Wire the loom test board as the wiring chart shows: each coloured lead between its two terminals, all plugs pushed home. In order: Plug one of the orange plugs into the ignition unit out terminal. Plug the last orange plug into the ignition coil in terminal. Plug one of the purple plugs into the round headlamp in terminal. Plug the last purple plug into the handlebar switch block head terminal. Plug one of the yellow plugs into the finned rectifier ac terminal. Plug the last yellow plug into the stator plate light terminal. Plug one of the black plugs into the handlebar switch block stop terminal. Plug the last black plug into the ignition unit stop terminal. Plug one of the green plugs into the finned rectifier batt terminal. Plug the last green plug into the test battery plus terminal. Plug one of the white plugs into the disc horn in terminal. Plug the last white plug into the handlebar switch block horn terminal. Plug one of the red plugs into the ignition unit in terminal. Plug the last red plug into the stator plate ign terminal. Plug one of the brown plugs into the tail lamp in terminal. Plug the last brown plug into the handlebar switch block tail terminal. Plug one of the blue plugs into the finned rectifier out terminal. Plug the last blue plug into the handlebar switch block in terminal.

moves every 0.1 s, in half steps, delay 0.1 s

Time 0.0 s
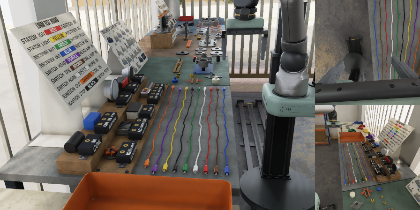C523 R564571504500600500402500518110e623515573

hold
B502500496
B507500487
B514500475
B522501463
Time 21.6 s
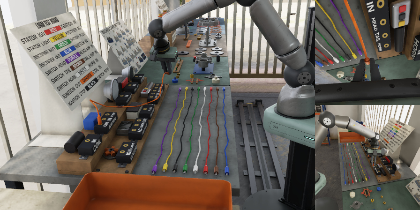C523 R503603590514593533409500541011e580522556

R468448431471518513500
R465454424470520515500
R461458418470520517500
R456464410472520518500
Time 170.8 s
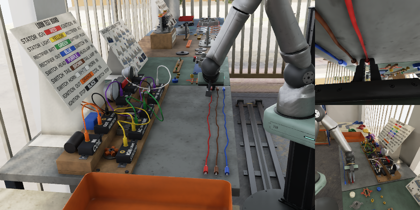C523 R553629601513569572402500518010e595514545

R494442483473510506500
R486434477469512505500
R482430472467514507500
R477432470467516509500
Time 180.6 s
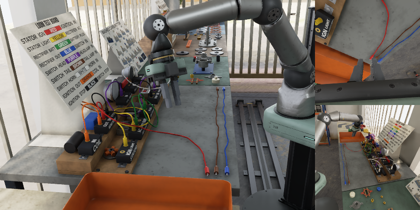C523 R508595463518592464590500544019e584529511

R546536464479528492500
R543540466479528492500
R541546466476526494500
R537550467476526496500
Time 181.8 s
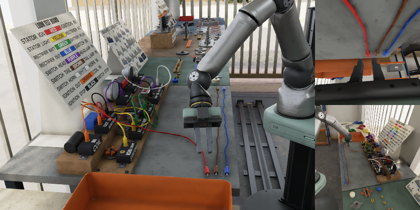C523 R525623446497567426600500496019e590524514

hold
hold
R500508482e498510482
R499518464
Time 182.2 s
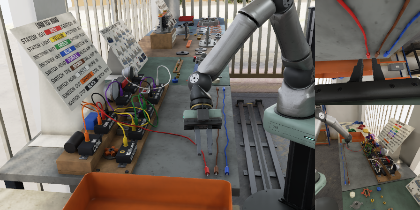C523 R525624445497567426600500496019e590525512

R500526458
R499524466498500500500
R500522476
R499516484
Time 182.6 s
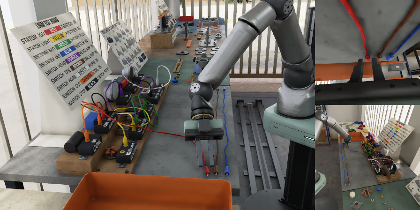C523 R525629437497567426600500496019e588529507

R499508492
hold
hold
hold
R500500500500500500481
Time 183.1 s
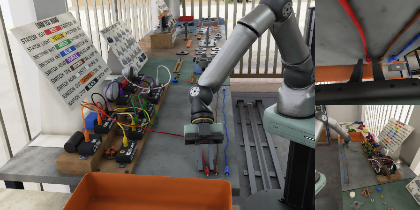C523 R524630436497567426600500496019e587530506

hold
hold
hold
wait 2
R502480504508496501500
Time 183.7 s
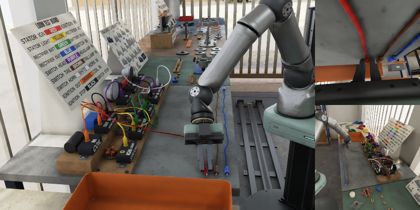C523 R524630436497567426600500496010e587530506

R501460508518490500500
R499444512526486500500
R495438514530482501500
R493434513530480503500
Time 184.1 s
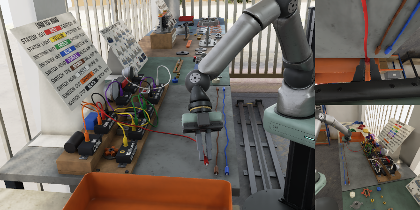C523 R524619438504579439600500506010e593527507

R491440511532480503500
R489446511532478505500
R485450511531476507500
R481454508530476507500
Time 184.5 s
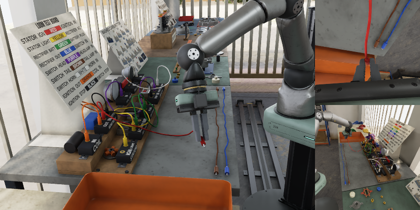C523 R522606441509591460597500523010e594528503

R479458506527476509500
R480464504525474508500
R478468504525474510500
R472472503523472512500
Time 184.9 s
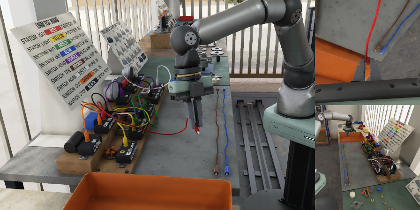C523 R517598442508598482591500541010e591534498

R472474503523472512500
R470478503521472512500
R470480501521472514500
R469482507519470516500
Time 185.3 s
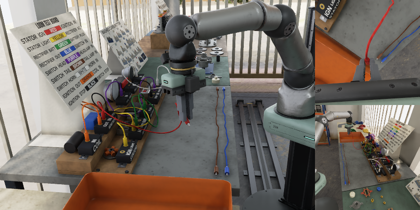C523 R510592443501600499580500560010e585542493

R471486509519470516500
R471486513516470518500
R469488513514470517500
R465488513514470517500
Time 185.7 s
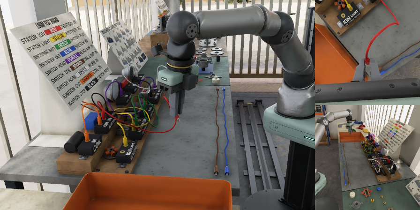C523 R503589446487599510564500577010e584544491

R459494510514470517500
R453496508510470519500
R447496505508468519500
R443500505508468519500
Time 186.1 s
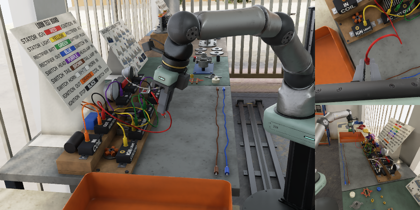C523 R493588448470595514543500590010e584545491

R441504507508468519500
R443506511506468521500
R445510513504466520500e511482507
R448516515502466518500e513480509
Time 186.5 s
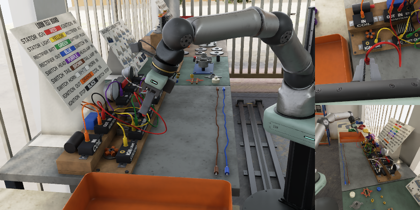C523 R480590450454588509519500598010e584544492

R453522514500466518500e509478515
R455530514500466518500
R459538512498468518500
R465548511498470518500
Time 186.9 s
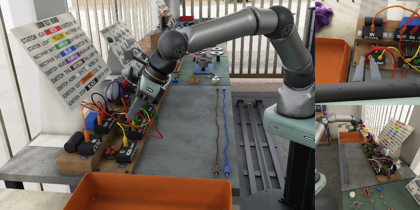C523 R470596453442581496494500600010e585540496

R473556508497470516500
R482558504497474512500
R489556505497480510500
R496548502497484506500
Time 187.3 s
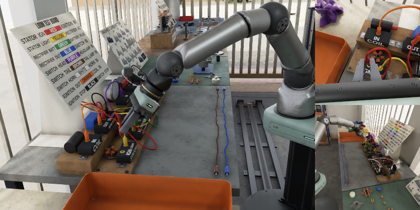C523 R466609454436575483474500597010e582538500

R498536502498490504500
R498520500500494502500
R500506498500498500500
hold
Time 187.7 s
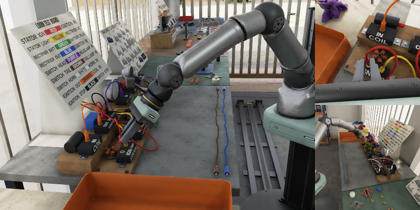C523 R465614454436574479469500595010e580539502

hold
R502508502500500502500
R502516502
R502516500500500502500
R500514500
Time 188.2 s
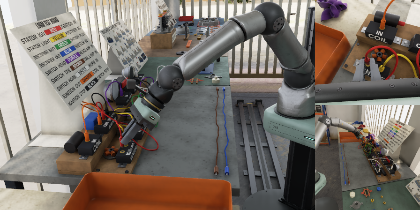C523 R465616455435573479469500595010e580539501

R500512500
R500514500
R500514500
R502518502
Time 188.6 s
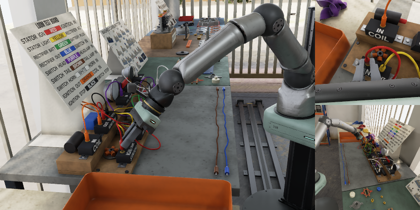C523 R465618455434572479469500595010e580540501

R502524502
R502530500
R500528500
hold
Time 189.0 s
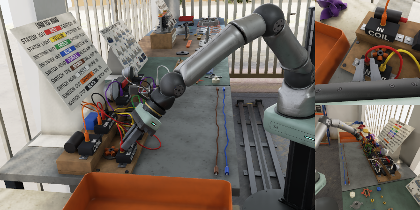C523 R465620455433571478469500595011e580540500

R502520502
hold
R502518502
R502510502
R502500502
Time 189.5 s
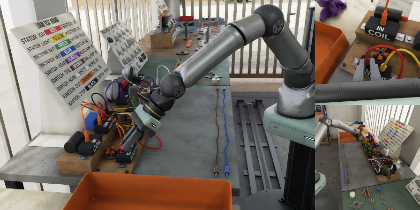C523 R465620455434571478469500595010e579540500

R502498502
hold
hold
R502498502500500498510
R502498502500500498509
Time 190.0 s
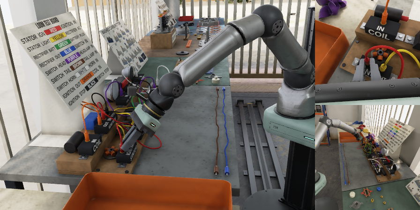C523 R465620455435573479469500595010e579540501

hold
hold
hold
hold
R510474501502502496500
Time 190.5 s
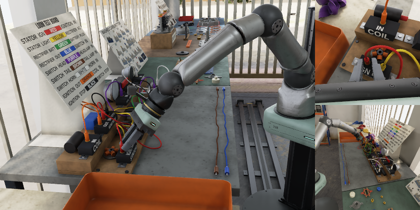C523 R465620455435573479469500595019e579540501

R520446506503504492500
R525426508503512486500
R525420510506520478500
R526424506506524474500
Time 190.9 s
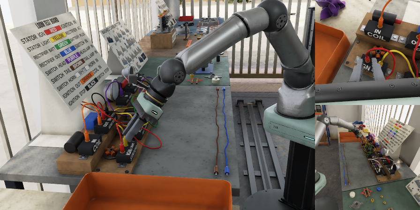C523 R470607456440579484475500597019e584536501

R522434506504528474500
R520448504502530476500
R520458502502530476500
R520468502500530476500
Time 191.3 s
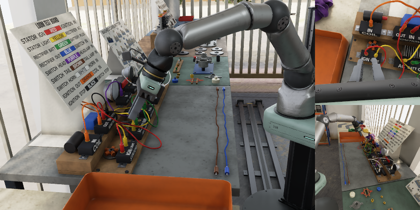C523 R475594457454589498496501600019e582539499

R526478500500530476500
R538484506498530478500
R547488508496530478500
R551492509494530477500
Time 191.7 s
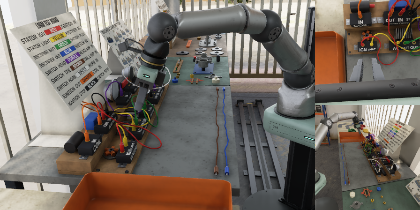C523 R482589458471595505520500598019e578543499

R550498507494530477500
R548500502494530477500
R542502498492532479500
R537504491490532479500
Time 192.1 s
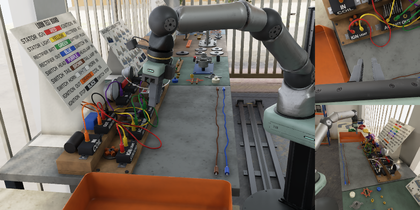C523 R493588459488599505542500591019e578543499

R533506489488530481500
R528508484488530481500
R528508482486530481500
R534512485486530483500
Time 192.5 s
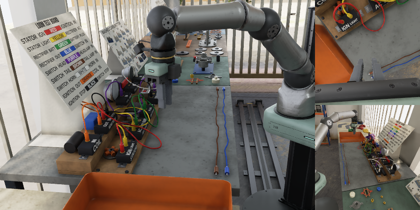C523 R500589456503600497563500578019e576543501

R543512492485530485500
R547512494483530484500
R547514494481530484500
R545516494481530486500
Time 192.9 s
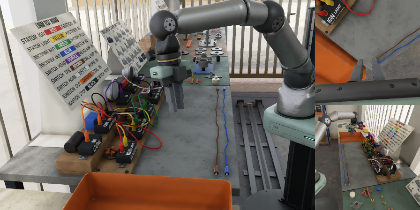C523 R509592454513598483579500561019e584534504

R543518494481530488500
R543520494481530490500
R541520494481530490500
R539524492481530492500
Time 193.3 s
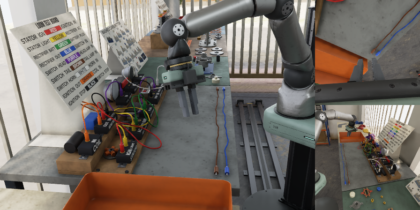C523 R519596452515592465591500541019e592525510

R537528491479530492500
R537530491478530494500
R531534493478530496500e530478519
R531538491478530496500
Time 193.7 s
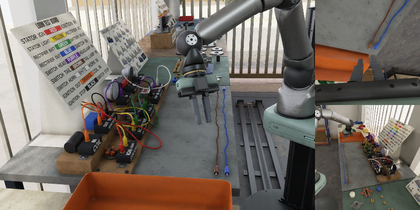C523 R527603450510585448598500519019e599519515

R527544490478530498500
R521546490478528500500
R517550490480526500500
R511548491484522501500
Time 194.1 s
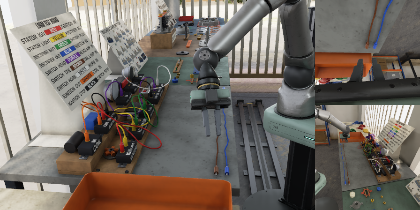C523 R532613448498574433600500496019e601517518

R507544493486518501500
R503538494490514501500
R501530494494510501500
R498516496496506502500
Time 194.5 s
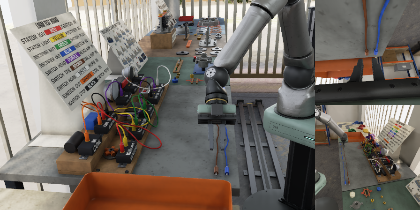C523 R534622446488568427599500484019e599519517

hold
R500500500
R500500500
R500502498
R498508482
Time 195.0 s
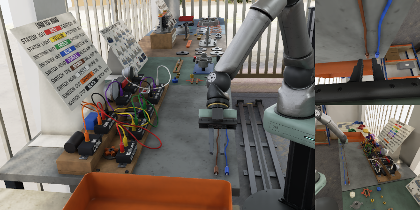C523 R533624446486567427598500482019e598519516

R493518465
R493524463
R493522467
R496520476
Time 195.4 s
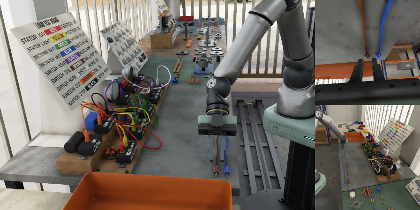C523 R532628439487567427598500482019e595523511

R498518482
hold
R500502498500498500500
hold
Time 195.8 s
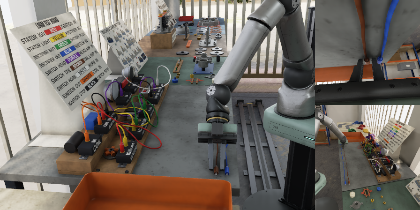C523 R532630436487567427598500482019e594525509

hold
R500500500500500500481
hold
hold
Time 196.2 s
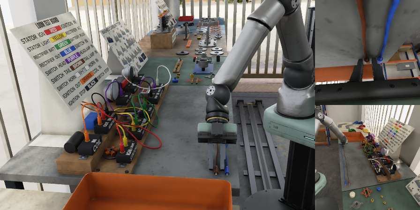C523 R532630436487567427599500483011e593525509

hold
hold
hold
R499480506508496499500
R501458512518492498500
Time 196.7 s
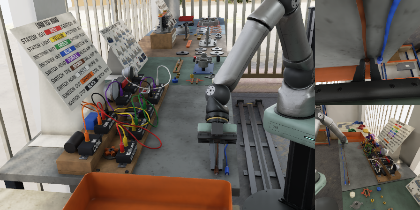C523 R532630436488568427599500483010e594524510

R500440518524488496500
R496434524530486497500
R491432533532484497500
R488434539534482497500
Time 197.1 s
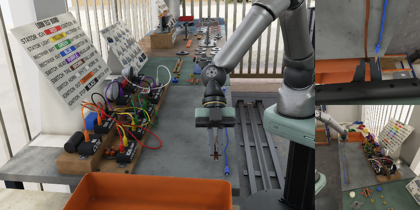C523 R531617441496581441600500493010e601520512

R484440545534480499500
R479444548534480501500
R475448554532478501500
R473452558532476503500
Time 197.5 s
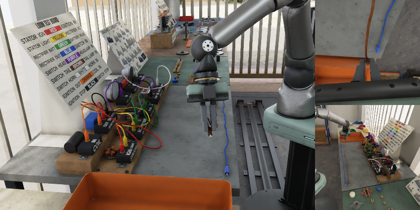C523 R527603451502593463600500507010e602520511

R470458562530476505500
R466460565528476505500e489510489
R461464571528476507500
R461468573527474509500
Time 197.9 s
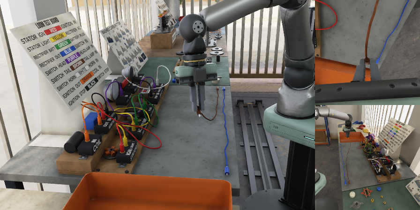C523 R520593466504599485597500526010e600522510

R457472578527474509500
R454474582525474510500
R451478590525474512500
R451478596523472512500
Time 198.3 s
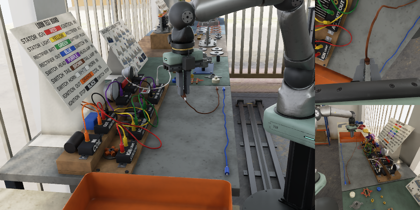C523 R510587484497600505590500545010e597522512

R449484598521472512500
R448488602521474514500
R446490601519476514500
R447492599515476513500
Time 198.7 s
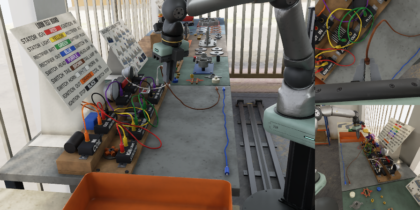C523 R499584506485597519578500562010e595520516

R449496600513476513500
R451498600513478513500
R451502600511478513500
R451506600511478513500
